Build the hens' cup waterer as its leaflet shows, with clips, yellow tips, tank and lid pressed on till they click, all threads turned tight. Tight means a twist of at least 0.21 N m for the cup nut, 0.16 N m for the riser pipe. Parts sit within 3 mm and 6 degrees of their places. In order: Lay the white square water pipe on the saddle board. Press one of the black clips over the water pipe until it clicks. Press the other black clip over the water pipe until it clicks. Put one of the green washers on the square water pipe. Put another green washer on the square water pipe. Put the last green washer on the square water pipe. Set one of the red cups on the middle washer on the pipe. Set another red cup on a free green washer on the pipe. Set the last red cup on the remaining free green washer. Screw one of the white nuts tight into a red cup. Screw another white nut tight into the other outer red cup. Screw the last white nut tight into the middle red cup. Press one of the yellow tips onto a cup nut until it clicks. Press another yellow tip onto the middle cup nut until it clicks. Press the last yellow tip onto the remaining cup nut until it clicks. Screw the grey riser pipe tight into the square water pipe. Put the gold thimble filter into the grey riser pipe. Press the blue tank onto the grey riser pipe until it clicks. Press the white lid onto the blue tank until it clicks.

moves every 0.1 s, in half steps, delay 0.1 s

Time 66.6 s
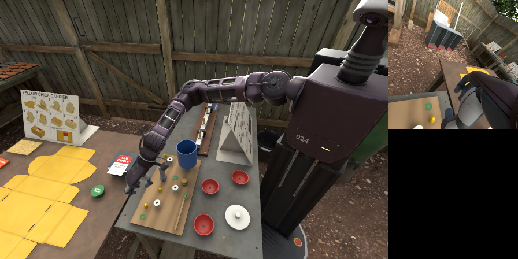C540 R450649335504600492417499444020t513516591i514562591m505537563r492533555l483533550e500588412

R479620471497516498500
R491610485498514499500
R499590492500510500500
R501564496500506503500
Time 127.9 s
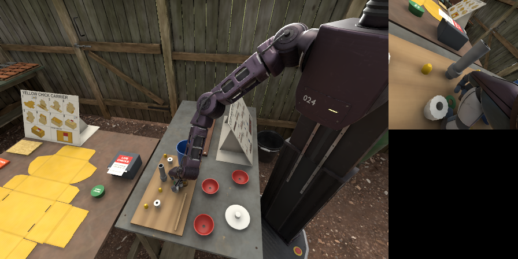C540 R477685370500600500431500573020t513516591i514562591m505537562r492534556l482533550e517591392

hold
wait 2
Rt501505500i500496501
R503500500500502500500
Ri500496501
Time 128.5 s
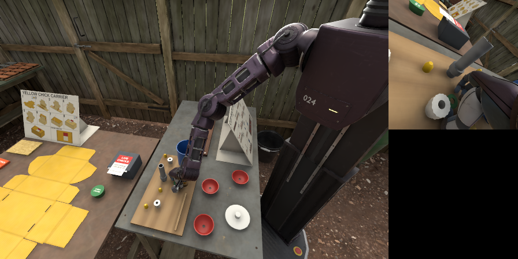C540 R477686370500600500431500573019t513517591i514561591m505537562r492534556l482533550e518592391

R501500498500500500500t501503500i501495500
Ri500495500
Rt500498500i501495500
Ri500499500
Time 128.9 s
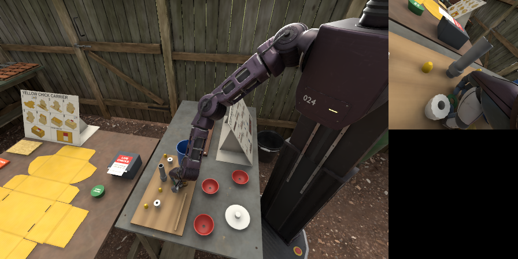C540 R477686370500600500432500573011t515522591i515555591m505537562r492534556l482533550e518592391

R503500500t500501499i500498499r500500499
Rt500505498i500496498m500500497r500500498l500500498
Rt500506498r500500497l501500498
Ri501495498
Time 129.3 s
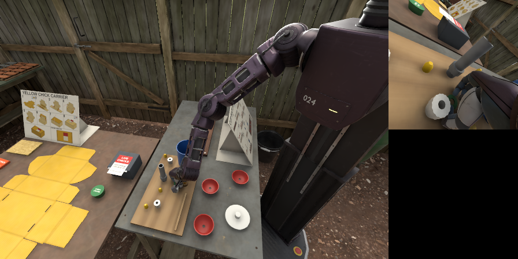C540 R477686370500600500431500573011t514521591i515554591m505537561r492534555l482533550e518592391

Rm500500497r500500498l501500498
Rr500500498
Rm500500497r500500498l500500498
hold
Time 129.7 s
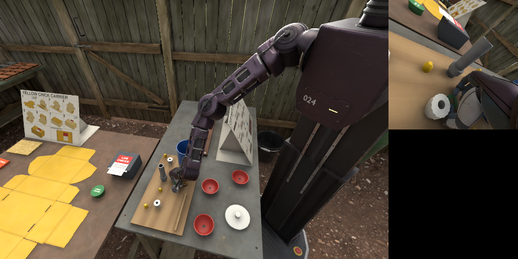C540 R477686370500600500431500573011t514522591i515554591m505537557r492533551l483533547e518592391

R501498498m500500498r500500498l500500498
R501490498
R501480498m500500498r500500498l500501498
R502470501500494500500
R503464500500488500500
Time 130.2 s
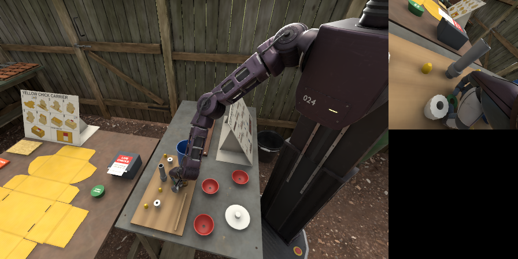C540 R477684370500600500432500573011t514522591i515554591m505537555r492533549l482533545e517590392

R501460498500482500500m500501499r500501499l500501499
R501456498500478500500
R500448500500472500500
R502446501500470500500
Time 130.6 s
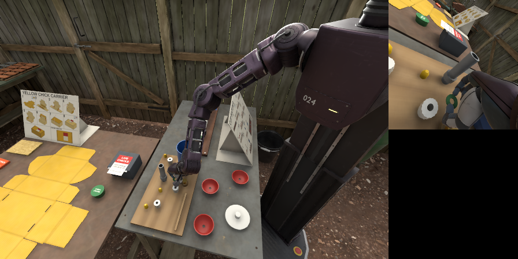C540 R477676370500600500423500564011t514522591i515554591m505538553r492534548l482534543e513585400

R501444498499468502500r499501499e480456545
R503444500499468502500e483454542
R503444500499468502500
R503444500500468503500
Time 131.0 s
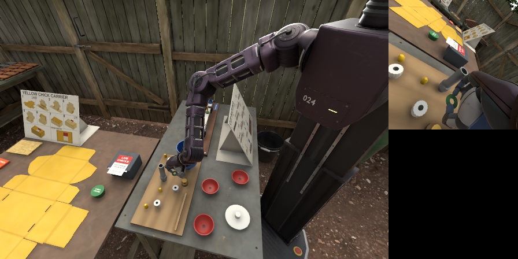C540 R477665370499600499411500546011t514522591i515554591m505538553r492535547l482535543e509576409

R501440498500468503500
R501434498499468502500
R501424498499468502500
R501414498499470502500e501444551
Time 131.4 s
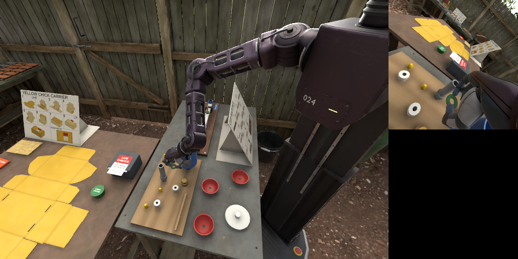C540 R477652370498600499403498524011t514522591i515554591m505538553r491535547l482535543e508568419

R501404498499476504500e502440547
R501402498500480503500
R500398497500486500500
R498398499501488498500
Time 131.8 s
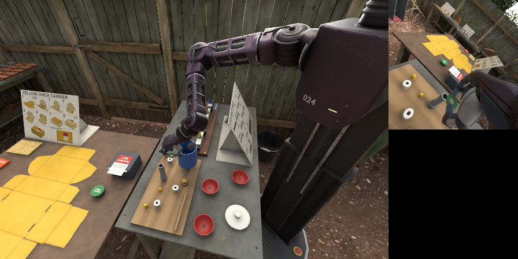C540 R477634370496600498400496506011t514522591i515554591m505538553r491535547l482535543e508556428

R498400499502486497500
R497398498502482497500
R495400494502476497500
R490410493502472497500
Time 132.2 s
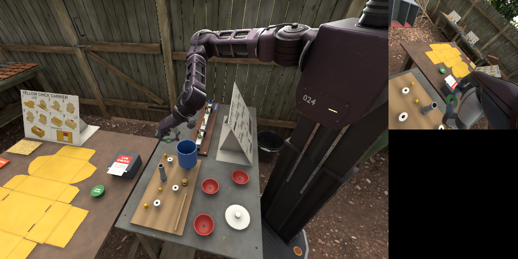C540 R476613370497600498400497495011t514522591i515554591m505538553r491535547l482535543e511547436

R482458491502472497500
R472512491502474497500
R457530490501476498500e491498488
R450520489500478500500
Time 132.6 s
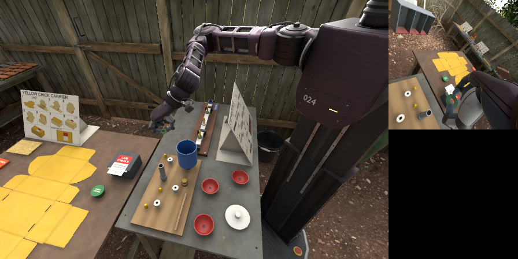C540 R472603369500600500403500476011t514522591i515554591m505538553r491535547l482535543e513544438

R456516491500480500500
R469522494500484500500
R484526495
R494524498499496502500
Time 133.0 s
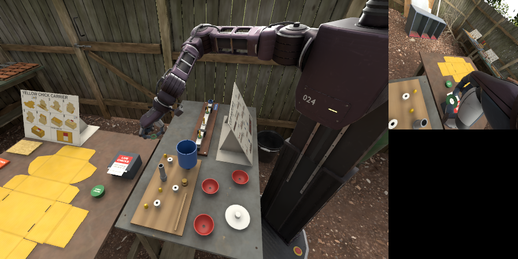C540 R463608367501600500407501463011t514522591i515554591m505538553r491535547l482535543e510544436

R503514500
R503504500
R503498500502500501500
hold
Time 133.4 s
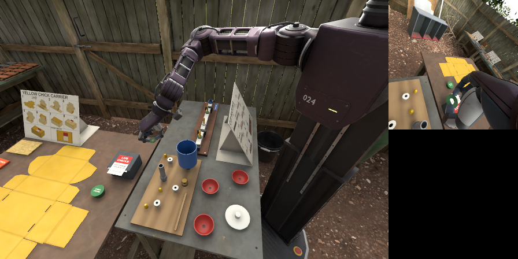C540 R462611367500600500408500461011t514522591i515554591m505538553r491535547l482535543e510545435

hold
B499496500
B497486501
B493474501
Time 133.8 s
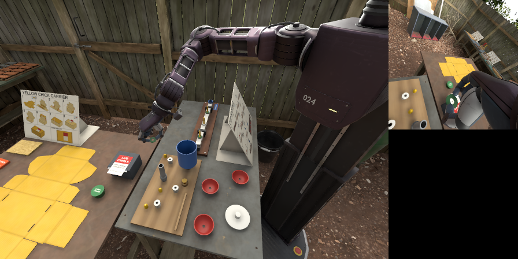C540 R462611367500600501408500461011t514522591i515554591m505538553r491535547l482535543e510545435

B490464502
R500502510498500499500 B489459502
R502500504 B491462502
B493472501
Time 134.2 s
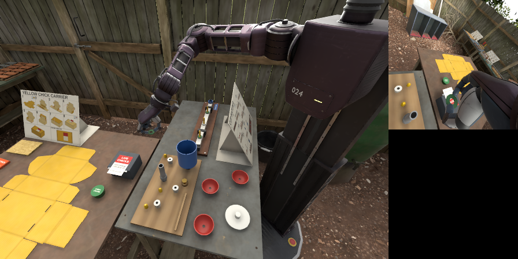C540 R458611381500600500408500460011t514522591i515554591m505538553r491535547l482535543e505545449

B496485501
hold
hold
hold
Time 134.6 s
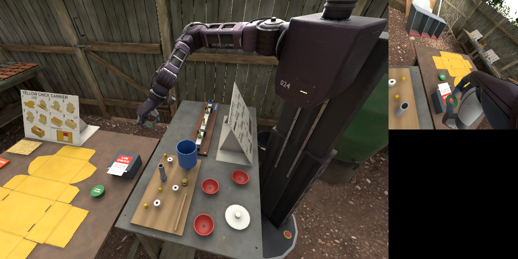C540 R455611388500600500408500460011t514522591i515554591m505538553r491535547l482535543e502545455

hold
hold
hold
hold
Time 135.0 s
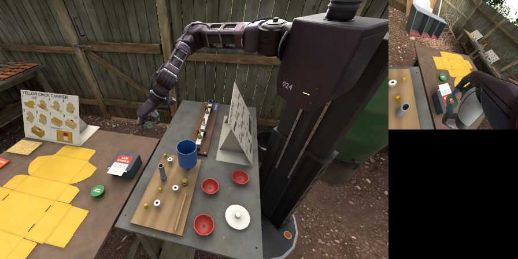C540 R455611388500600500408500460011t514522591i515554591m505538553r491535547l482535543e502545455

hold
hold
hold
R508498506
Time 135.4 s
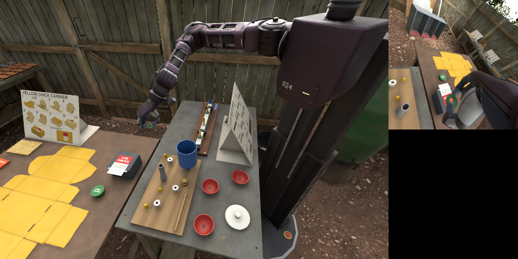C540 R455611387500600500408500460011t514522591i515554591m505538553r491535547l482535543e502545455

R513498513500498500500
R523504523
R530512533498496499500
R539520545498494499500
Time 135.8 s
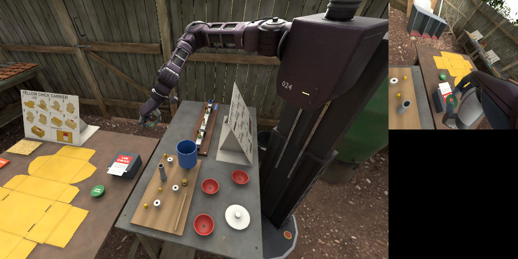C540 R457612390500600500409500459011t514522591i515554591m505538553r491535547l482535543e504545458

R544526554500490497500
R551532562500488497500
R557536567500486497500
R561540572501484496500
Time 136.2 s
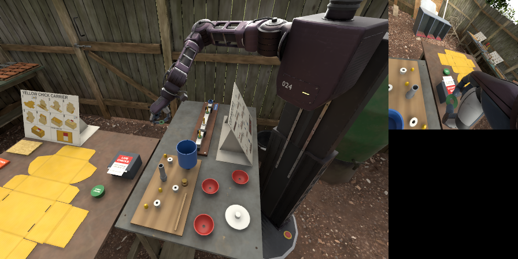C540 R466617401502600499411501454011t514522591i515554591m505538553r491535547l482535543e512545468

R559538574504482495500
R558538575502482494500
R555538576501480496500
R555540576499480494500
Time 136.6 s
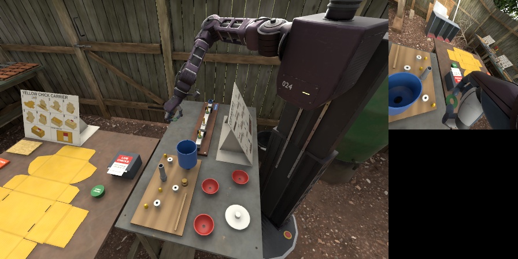C540 R478625416504600501418504443011t514522591i515554591m505538553r491535547l482535543e523542477

R555540576498482493500
R555540576495484494500
R554540577492486494500
R551540577491490495500
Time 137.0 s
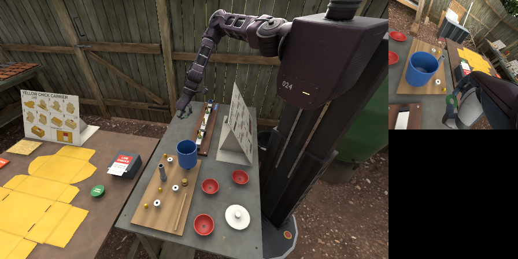C540 R489633432508600500426506433011t514522591i515554591m505538553r491535547l482535543e531538482

R550540576489492494500e490492493
R553542576489496494500e486502492
R554542577489500494500
R549542571490504497500
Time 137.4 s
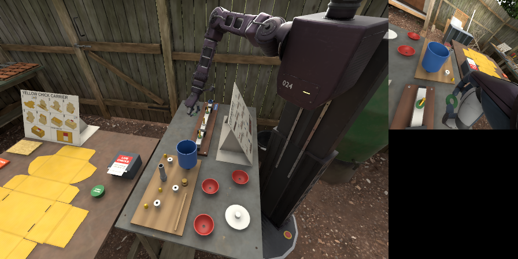C540 R500641449512599493431503428011t514522591i515554591m505538553r491535547l482535543e530536482

R544540564492504497500
R537542554
R530542543497504498500
R521540531
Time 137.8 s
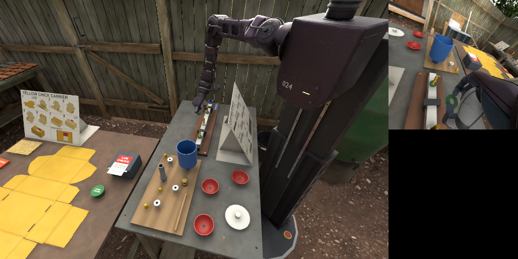C540 R509650463514598487429501429011t514522591i515554591m505538553r491535547l482535543e527542480

R514538521498502499500
R510534510
R506528502
R501516498
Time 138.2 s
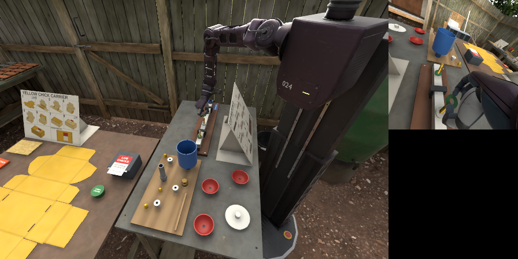C540 R512658468515598485428500430011t514522591i515554591m505538553r491535547l482535543e524552476

hold
hold
R500498497500502500500
hold
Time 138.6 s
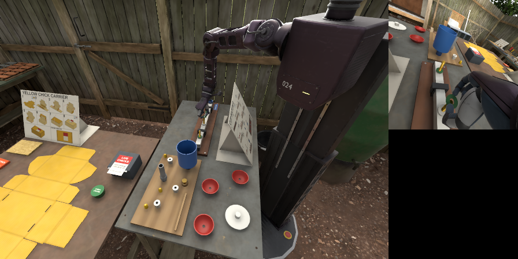C540 R512660468515598485428500431011t514522591i515554591m505538553r491535547l482535543e523554476

hold
R500500497
R498502499
hold
R500502497
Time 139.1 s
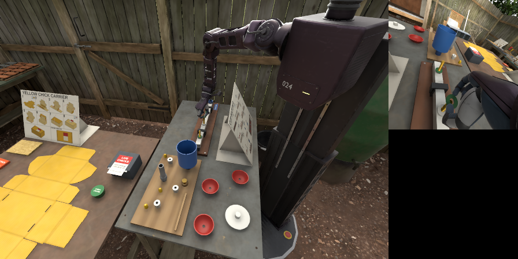C540 R512660468514598485427500431011t514522591i515554591m505538553r491535547l482535543e523554475

hold
hold
hold
hold
hold
R500498497
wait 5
R501502496
R501506496
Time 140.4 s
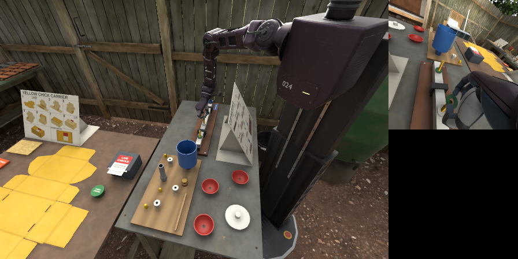C540 R511660468514598485427500431011t514522591i515554591m505538553r491535547l482535543e523555475

R501508498
R501508498
R501508498
R500510497
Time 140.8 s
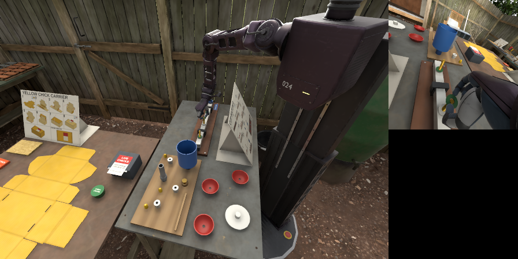C540 R512662468514598485427500431011t514522591i515554591m505538553r491535547l482535543e523556475

hold
R500502497
R501500498
hold
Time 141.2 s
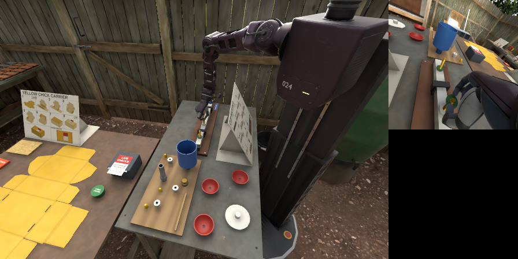C540 R512664468515598485427500431011t514522591i515554591m505538553r491535547l482535543e523558474

hold
R500504497
R500510497
R501516498
R501518498
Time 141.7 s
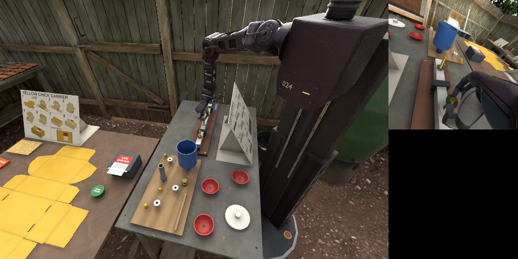C540 R511665468514598485427500431011t514522591i515554591m505538553r491535547l482535543e522559473

R500520497
R500520497
R501520498
R501518498
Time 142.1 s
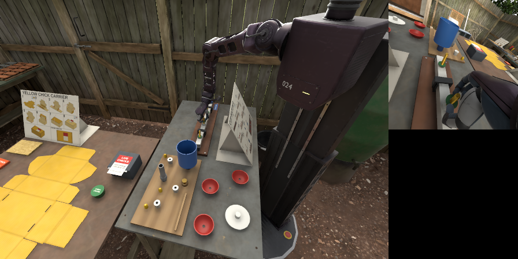C540 R511669468515598485427500431011t514522591i515554591m505538553r491535547l482535543e523564471

R500516497
R500512497
hold
hold
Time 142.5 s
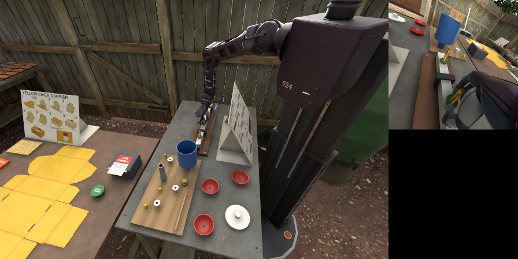C540 R512672468515598485427500431011t514522591i515554591m505538553r491535547l482535543e523568470

hold
Rt500502499i500497499
Rt501500500i500499500
Rt500498500i500502500
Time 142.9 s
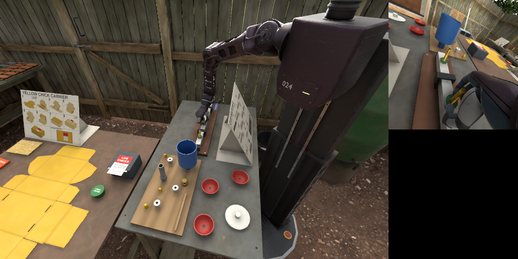C540 R512673468514598485427500431011t514522591i515554591m505538553r491535547l482535543e523569470

Rt499495501i500505500
Rt499494500i499508500m500499502r500500501l500500501
Ri499506500m500499505l501498502
Rm500498506r500499505l500499504
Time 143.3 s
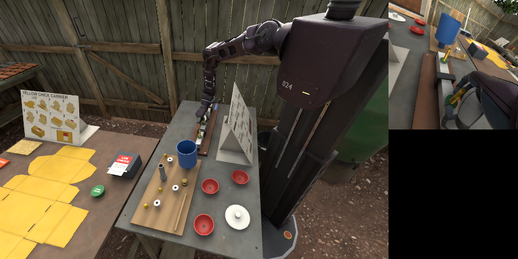C540 R511673468514598485427500431018t514518591i514559592m505538553r491535547l482535543e523569470

Rm500499506r500499504l500499503
Rm500500504
R501488498m500501503r500500502l500500501
R502470497l500500501
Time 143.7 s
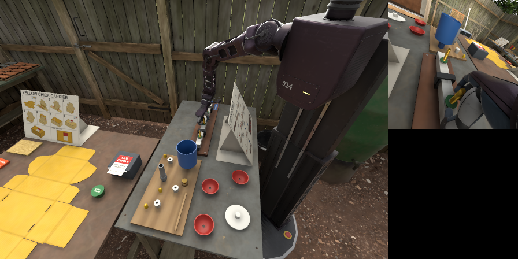C540 R511673468514598485427500431020t514516591i514562592m505536561r491534552l482533547e523569470

R500446497r500500502l500500501
R500426497r500500502l501500501
R500422497l501500501
R502436497r500500502l500500501
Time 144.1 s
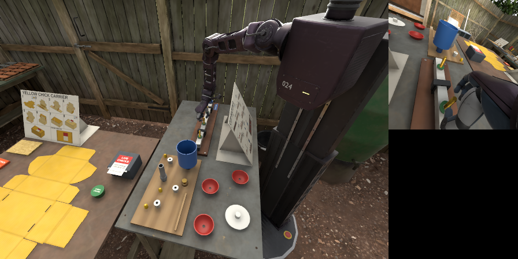C540 R511663468514598485427500431021t514516591i514562592m505537562r492534554l482533548e523557474

R501458498r500500501l500500501
R500482497l500500501
hold
hold
